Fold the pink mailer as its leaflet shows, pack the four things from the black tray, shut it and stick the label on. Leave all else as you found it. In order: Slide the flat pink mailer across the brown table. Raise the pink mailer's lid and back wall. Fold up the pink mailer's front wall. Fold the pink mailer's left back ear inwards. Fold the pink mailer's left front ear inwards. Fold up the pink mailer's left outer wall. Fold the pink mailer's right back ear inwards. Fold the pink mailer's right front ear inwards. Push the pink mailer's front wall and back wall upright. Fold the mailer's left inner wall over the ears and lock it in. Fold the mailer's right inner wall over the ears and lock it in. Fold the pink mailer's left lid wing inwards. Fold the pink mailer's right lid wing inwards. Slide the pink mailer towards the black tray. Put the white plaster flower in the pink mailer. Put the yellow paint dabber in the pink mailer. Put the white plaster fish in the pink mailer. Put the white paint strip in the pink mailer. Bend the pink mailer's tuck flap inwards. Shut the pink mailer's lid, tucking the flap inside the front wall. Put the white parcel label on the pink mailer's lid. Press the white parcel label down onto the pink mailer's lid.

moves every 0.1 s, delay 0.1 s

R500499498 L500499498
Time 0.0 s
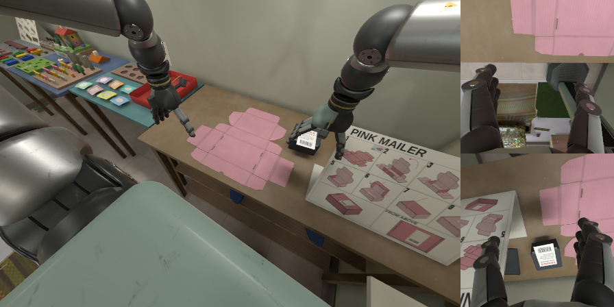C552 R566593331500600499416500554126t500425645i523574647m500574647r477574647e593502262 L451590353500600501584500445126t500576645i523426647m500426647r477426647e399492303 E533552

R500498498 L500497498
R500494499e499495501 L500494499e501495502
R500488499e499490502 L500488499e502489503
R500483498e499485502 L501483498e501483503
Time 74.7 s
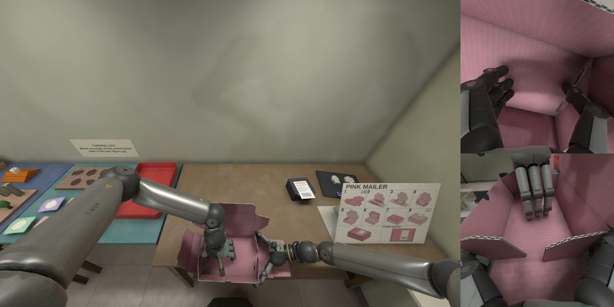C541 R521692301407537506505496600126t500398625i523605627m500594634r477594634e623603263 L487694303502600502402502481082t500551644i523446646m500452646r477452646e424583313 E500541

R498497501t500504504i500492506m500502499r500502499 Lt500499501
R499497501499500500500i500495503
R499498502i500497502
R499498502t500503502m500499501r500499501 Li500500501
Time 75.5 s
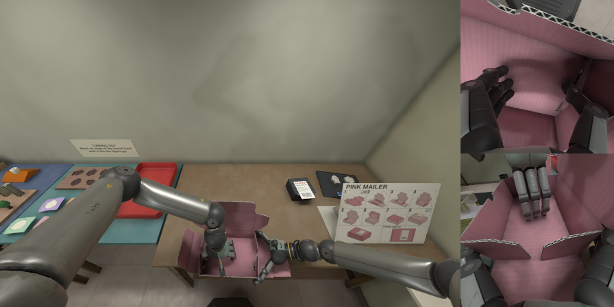C541 R522691302407537506506498600126t500402629i523597632m500595633r477594633e624602262 L487694303501600502402502481082t500551644i523445646m500452646r477451646e424583313 E500541

Rt500503502m500499501
Lt500498501i500501501
Ri500498501
Rt500501501m500499500
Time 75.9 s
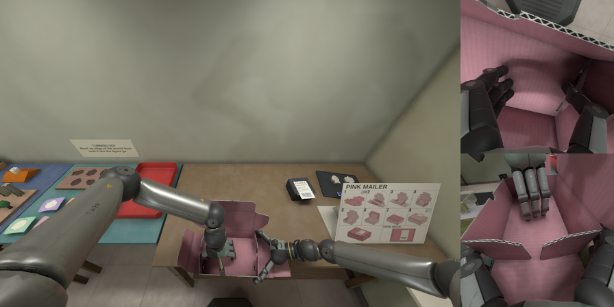C541 R522691303408538507506498600126t500403630i523596633m500595634r477594634e624602262 L487694303501600502402502481082t500551644i523445646m500452646r477451646e424583313 E500541

Ri500498501 Lm500500501
L498509498t500492501i500504501m500506501r500504501
L498506498t500482500i500509501m500511500r500509500
R500500501 L497500499t500472498i500515501m500516500r500515500
L498491501500500501500t500469495i500517500m500517499r500515499
R499499500 L499480503t500472493i500518499m500517498r500516498
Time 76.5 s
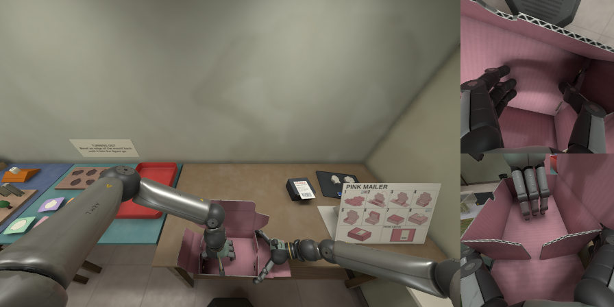C541 R522691303408538507506498600126t500403629i523595633m500593634r477594634e624602262 L487693302501600502402501481054t500534644i523454647m500463646r477462647e424582313 E500541

R499499499i500498501 L499469504500500501500t500477493i500519497m500518497r500518497e500478507
L497463504t500507504i500501500m500499501r500499501
L497471502500500501500i500498501m500497502r500497502
Rr500499500 Li500499501m500495502r500497502
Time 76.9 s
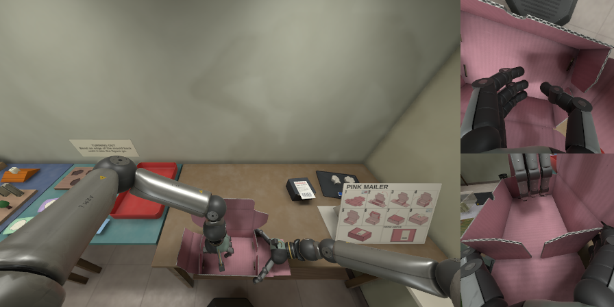C541 R522691303408538506506499600126t500403630i523595633m500593634r477594634e624602262 L487681304500600502402500481020t500515640i523470645m500477645r477475645e423574315 E500541

Lt500505501i500501500m500500501r500501500
Lt500503500i500505500m500499500r500501500
Rm500499500 L497492500t500502500
R499499498 L494479500
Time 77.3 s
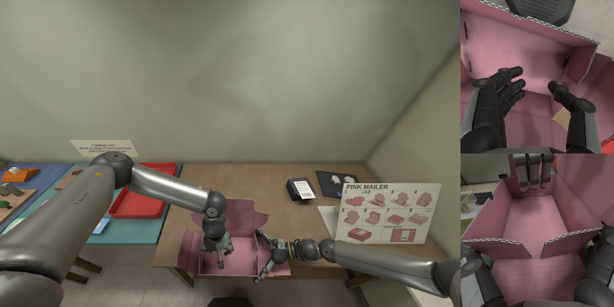C541 R522691303408538506506499600126t500403630i523594633m500593634r477593635e624602262 L486679304499600502402499481038t500528644i523469646m500472647r477472646e423573315 E500541

R499499497t500502502i500498502 L487469498500504499500
Ri500497502 L477466494499510498500
Rm500500501r500499501 L467469493499513495500
Rt500502502i500496502m500499501 L459477492499513493500m500501500
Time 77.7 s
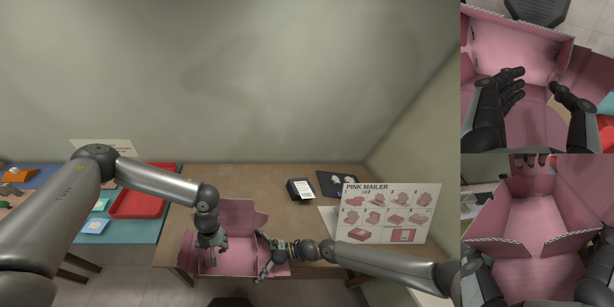C541 R522691302408538506506499600126t500403630i523595634m500592634r477593635e624601262 L480667304501600501401501488040t500529645i523472646m500472646r477472647e414564314 E500541

L454485494499510491500e429486464
L450493497499505488500e423491447
Rt500503502i500497502m500499501r500498501 L450500499499501486500e423497433
Rt500505504i500495503m500497502r500496502 L451506499499500483500e432500423
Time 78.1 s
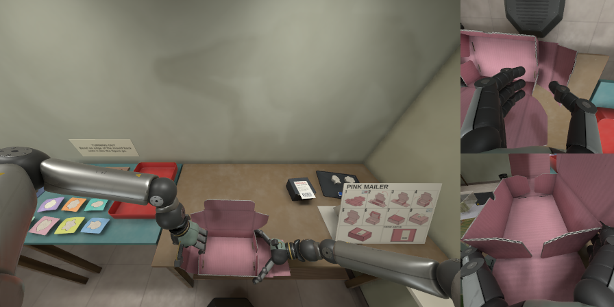C541 R522691302408538506506499600126t500404631i523592634m500592635r477592635e625601262 L462659302514599500401514502039t500529645i523472646m500472646r477472647e384558298 E500541

Rt500505504m500496502 L455511499499500481500
Rt500506504i500495503r500497502 L455518501500500479500
Rt500506504i500495503m500496502r500497502 L459525501500500479500
R501500500t500506504i500494504r500497502 L464534501500500482500
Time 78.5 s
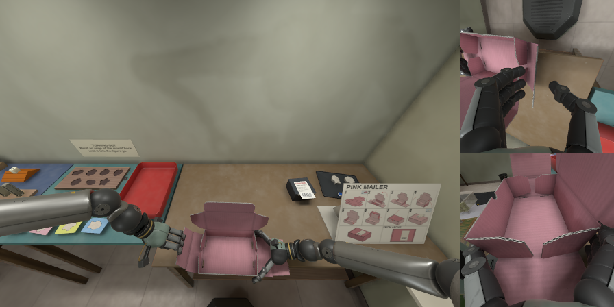C541 R523691302408538506506499600126t500407633i523591636m500588637r477588637e625602262 L442664302541591498409541502039t500529645i523472646m500472646r477472647e361560266 E500541

Rt500506504m500497502 L473533501500500487500
Rt500506504i500494504m500497502r500497502 L487518500500500493500
Rt500507504i500494504m500497502r500496502 L498504499
Rt500507504i500494503m500495502r500496502
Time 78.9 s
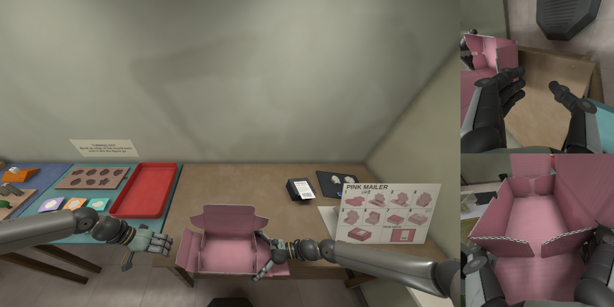C541 R523691302408538506506499600126t500410635i523588638m500585639r477585639e625602262 L431676303559581498419559502039t500529645i523472646m500472646r477472647e359564258 E500541

Rt500507504i500494503m500494503r500496502
Rt500507504m500493504
Ri500497502m500493504r500496502 L500499500
Rt500507504m500492504r500494503 L501499501
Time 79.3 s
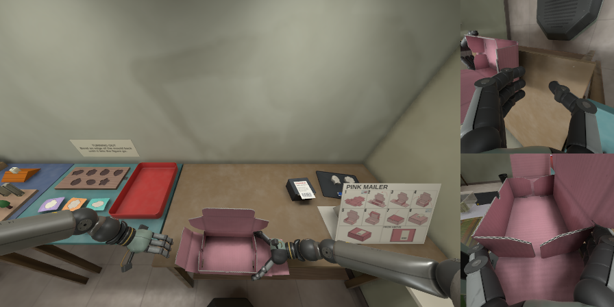C541 R523691303408538506506499600126t500413637i523584640m500582641r477582641e625602262 L431676302559581498419559502039t500529645i523472646m500472646r477472647e358564258 E500541

Rt500507504i500498501m500491504r500493503
Rt500508504i500497501m500490504r500492503
Ri500498501r500492503
Rt500505503i500501499m500492503r500494503
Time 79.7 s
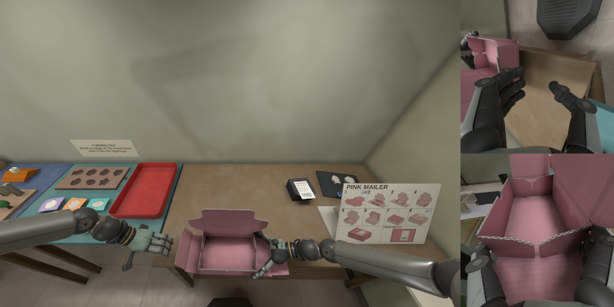C541 R523691303408538507506499600126t500415638i523582641m500579642r477579643e625601262 L431676303559581498419559502039t500529645i523472646m500472646r477472647e358564259 E500541

R500499499i500503499m500493503
Ri500504498r500494503
Ri500496502m500494503
Ri500494503
hold
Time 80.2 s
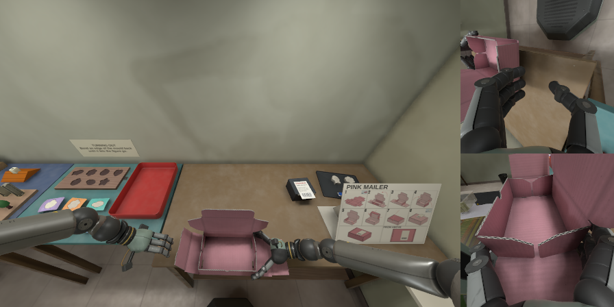C541 R523691303408538507506499600126t500414638i523582641m500579643r477578643e625601262 L431676303559581498419559502039t500529645i523472646m500472646r477472647e358564258 E500541

Rt500503502i500501500m500497501r500497501 L504510501
Rt500501500i500503498m500500499r500501500 L511526504
Rt500500499i500504498m500501500 L518529504
Rt500499499i500503498m500501499r500501499 L523522503500499499500
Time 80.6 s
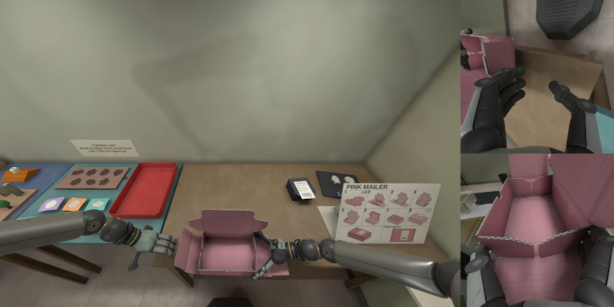C541 R523691303408538506506499600126t500413637i523583640m500581642r477580643e625601262 L435685304559581498419559502039t500529645i523472646m500472646r477472647e362569266 E500541

Ri500503498m500501499r500501499 L526509500501499497500
Rt500499499i500502498m500501499r500502498 L527498498501500494500
Rt500498498i500503497m500502498r500503498 L527490497500500490500
Ri500503498 L526487498500500487500
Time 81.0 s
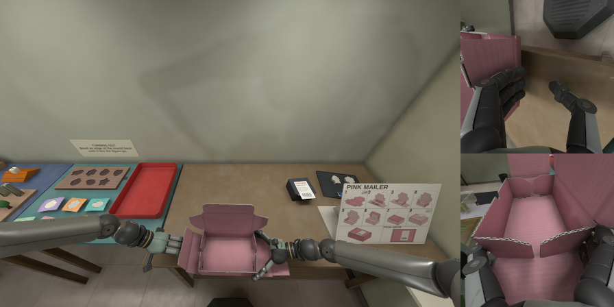C541 R523691303408538506506499600126t500410635i523587638m500583640r477581642e625601262 L446686305564576499424565502039t500529645i523472646m500472646r477472647e364573269 E500541

Rt500498499 L525486499500500486500e503505503
L524486499500500485500e504507504
Rm500503499r500502499 L524488499500500487500
Rt500505504i500497502m500500501r500499501 L522490498500500491500
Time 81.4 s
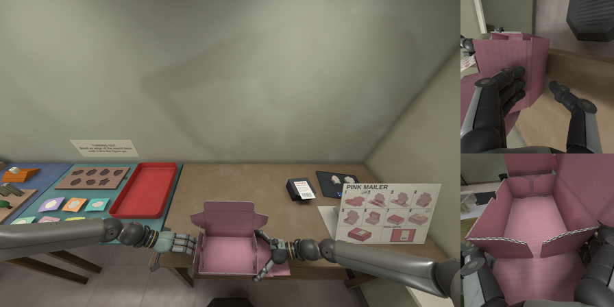C541 R523691303408538506506499600126t500407633i523590636m500585638r477583641e625601262 L457681304579561498439579502039t500529645i523472646m500472646r477473646e365575270 E500541

Rt500509506i500496503m500497502r500497502 L521491498500500494500
Rt500507504i500496502m500497501r500497501 L520492498500500495500
Ri500496503m500497502r500497502 L515493499500500496500
Rt500501501i500497502m500499501r500499501
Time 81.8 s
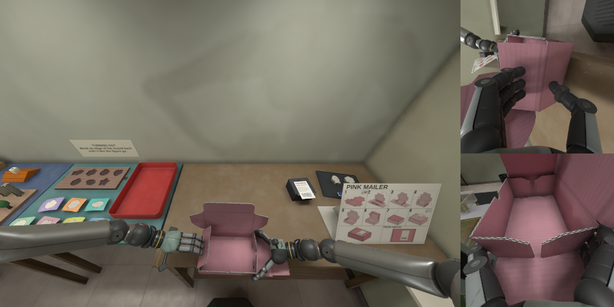C541 R523691303408538506506499600126t500411636i523589637m500585639r477582641e625601262 L466677304584554498446584502039t500529645i523472646m500472646r477473646e367578271 E500541

Rt500499500i500499502m500500501r500500501 Lr500499500
Rt500498499i500499501
Ri500499500r500501500
Rt500499499i500499500m500500499
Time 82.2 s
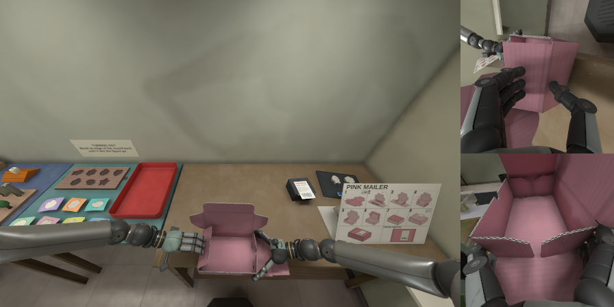C541 R523691303408538507507499600126t500409635i523589637m500586640r477582642e625601262 L466676304585553498447585501039t500529645i523472646m500472646r477472646e367579271 E500541

Rr500501499 Lr500498500
R501499498m500501499 L500500498
Lr500499501
L500500499
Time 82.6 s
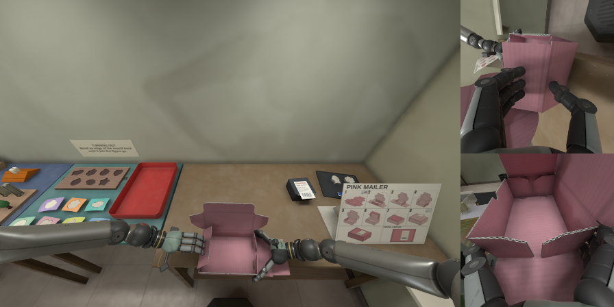C541 R523691302408538507506499600126t500408634i523590636m500586638r477583641e625601262 L466676304585553498447585501039t500529645i523472646m500472646r477471646e367579271 E500541

Lr500501500
hold
Rt500502501m500499501r500499500
Rt500509505i500495503m500495503r500495502 L500499499500500501500r500501500
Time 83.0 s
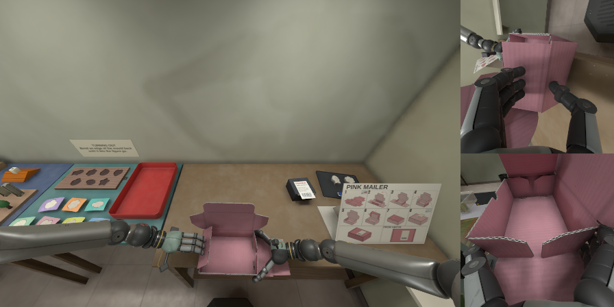C541 R523691302408538507506499600126t500408634i523590636m500587638r477583641e625601262 L466676304585553498447585501039t500529645i523472646m500472646r477471647e367579271 E500541

Rt500517509i500490505m500490505r500491504 L501499499500500503500r500501500
Rt500521510i500487506m500488505r500488505 L503499499500500508500
Ri500490505r500489505 L506500499500500515500r500501500
Rt500514507m500492504r500488505 L508501499500500522500
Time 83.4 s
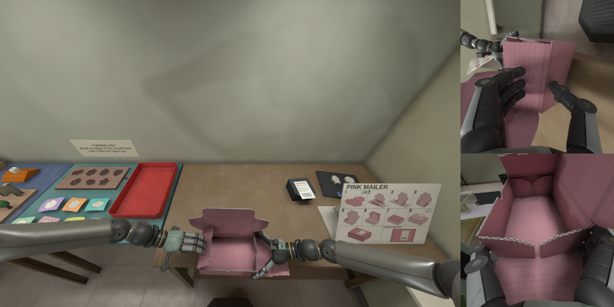C541 R523691302408538506506499600126t500417638i523582640m500581641r477579643e625601262 L467677304578563498437578501039t500529645i523472646m500472646r477472647e367577273 E500541

Ri500496502r500487505 L509502498501500527500e514490528
Rm500492504 L508504498501501529500e523491538
Rt500513506 L507506499500501529500e534495546
Rt500509504i500499501m500495502r500492503 L507507499500500529500e546497552
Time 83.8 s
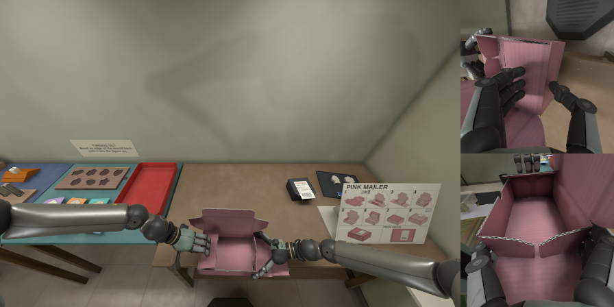C541 R523691302408538506506499600126t500416639i523582640m500580642r477579643e625601262 L470679304546589499411546502039t500529645i523472646m500472646r477472646e376573287 E500541

Rt500505503i500501500m500497502r500494503 L506508499501500527500
Rt500503501i500502499m500498501r500495502 L504505500501501517500
Rt500501501m500498501r500493503
Rt500499500i500502499m500499500r500496502
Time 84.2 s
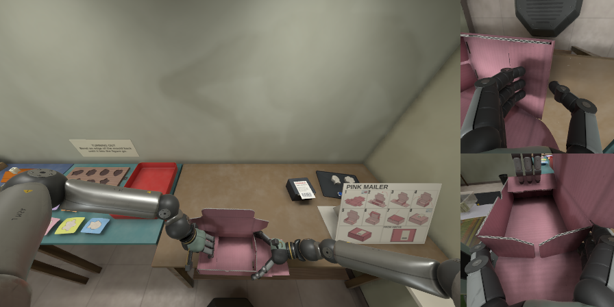C541 R522690302407537506506499600126t500415638i523584640m500581642r477579643e624601261 L471680304523597500403523503039t500529645i523472646m500472646r477473646e389573300 E500541

Rt500499500i500500501m500501500r500495502
Ri500499501m500500501
Rt500501500i500499501m500500501r500497501
Rt500500499r500499501 Lm500499500
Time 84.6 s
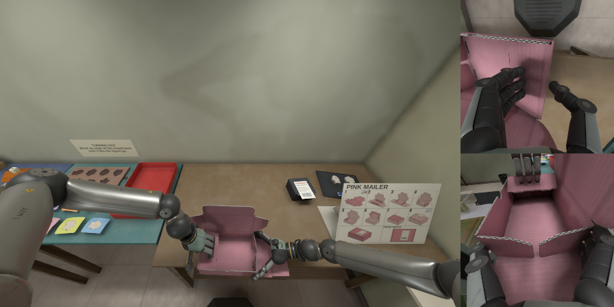C541 R523690302408538507507499600126t500412637i523585640m500583642r477579644e625601262 L471680304523597500403523503039t500529645i523472646m500472646r477472646e390573301 E500541

Rm500500499 L500502499500499503500m500501500
Rt500499500r500499500 L501504499500499506500t500495499i500503499m500503499r500503499
Rt500500501i500497502 L501505499499500508500
Rt500504503i500496503m500497502r500498501 L501505499499500508500i500502500m500502500r500502500
